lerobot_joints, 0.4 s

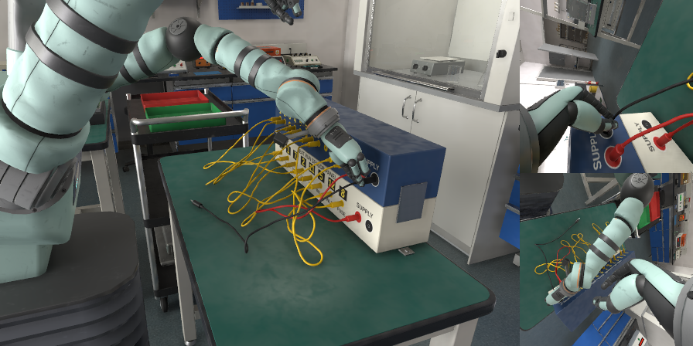R joints 154 56 -100 76 -81 101 97, 503 -102 452, 45 -38 -81, 0 90 -43, 9, tips 13 24 104, 13 54 105, 6 37 62. L joints 131 15 -116 63 -63 23 150, 618 -174 159, 51 3 -86, -12 99 -4, 0, tips 13 -31 105, 14 -45 106, 6 -37 53. Torso joints 177. Base. Camera 218 -733 458, 31 87 -39, 94 -34 -1
{"right_j1.pos": 154.3, "right_j2.pos": 55.5, "right_j3.pos": -99.8, "right_j4.pos": 76.3, "right_j5.pos": -81.2, "right_j6.pos": 101.0, "right_j7.pos": 96.9, "right_grip.pos": 11, "right_thumb_x.pos": 12.8, "right_thumb_y.pos": 24.3, "right_thumb_z.pos": 104.4, "right_index_x.pos": 12.8, "right_index_y.pos": 54.3, "right_index_z.pos": 105.2, "right_middle_x.pos": 5.7, "right_middle_y.pos": 37.1, "right_middle_z.pos": 61.9, "left_j1.pos": 130.6, "left_j2.pos": 14.6, "left_j3.pos": -116.1, "left_j4.pos": 62.9, "left_j5.pos": -63.0, "left_j6.pos": 23.1, "left_j7.pos": 149.6, "left_grip.pos": 0, "left_thumb_x.pos": 12.6, "left_thumb_y.pos": -31.1, "left_thumb_z.pos": 105.4, "left_index_x.pos": 13.7, "left_index_y.pos": -44.5, "left_index_z.pos": 105.8, "left_middle_x.pos": 5.7, "left_middle_y.pos": -37.4, "left_middle_z.pos": 53.2, "t1.pos": 177.1, "forward.pos": 0.0, "left.pos": 0.0, "turn_left.pos": 0.0}

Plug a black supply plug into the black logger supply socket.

{"right_j1.pos": 154.3, "right_j2.pos": 55.6, "right_j3.pos": -99.8, "right_j4.pos": 76.4, "right_j5.pos": -81.2, "right_j6.pos": 101.0, "right_j7.pos": 97.0, "right_grip.pos": 11, "right_thumb_x.pos": 12.9, "right_thumb_y.pos": 23.8, "right_thumb_z.pos": 104.4, "right_index_x.pos": 12.4, "right_index_y.pos": 54.4, "right_index_z.pos": 105.3, "right_middle_x.pos": 5.7, "right_middle_y.pos": 37.1, "right_middle_z.pos": 62.1, "left_j1.pos": 130.6, "left_j2.pos": 14.6, "left_j3.pos": -116.1, "left_j4.pos": 63.0, "left_j5.pos": -63.0, "left_j6.pos": 23.1, "left_j7.pos": 149.8, "left_grip.pos": 12, "left_thumb_x.pos": 12.6, "left_thumb_y.pos": -24.7, "left_thumb_z.pos": 104.2, "left_index_x.pos": 12.4, "left_index_y.pos": -56.9, "left_index_z.pos": 105.2, "left_middle_x.pos": 4.7, "left_middle_y.pos": -37.0, "left_middle_z.pos": 61.2, "t1.pos": 177.1, "forward.pos": 0.1, "left.pos": 0.0, "turn_left.pos": 0.0}
